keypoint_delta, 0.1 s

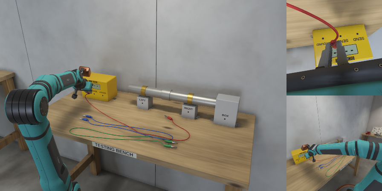R -360 648 1466, 17 69 70, -97 1 23, 12. Camera 761, -1 42 91, 100 1 0

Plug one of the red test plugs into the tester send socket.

R431513532503500497528499495
